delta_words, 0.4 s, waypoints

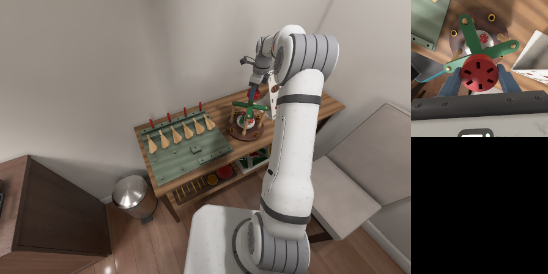R 243 522 678, 0 100 0, 49 0 87, 61. Camera 776, 0 79 61, 100 0 0

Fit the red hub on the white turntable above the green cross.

R down 10 close 6
